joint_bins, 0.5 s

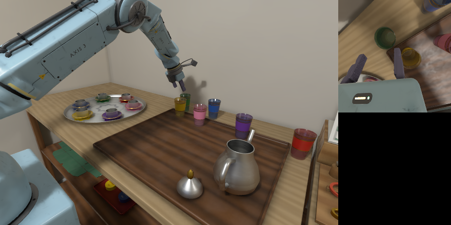R joints 10 53 32 72 -68 55 -135, 765 38 129, 41 -16 -90, -35 -94 0, 68. Torso joints 486. Base. Camera 104 -438 346, 70 60 -39, 65 -76 0

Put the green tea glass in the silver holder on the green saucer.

132 144 131 103 133 131 99 239 128 128 128 128
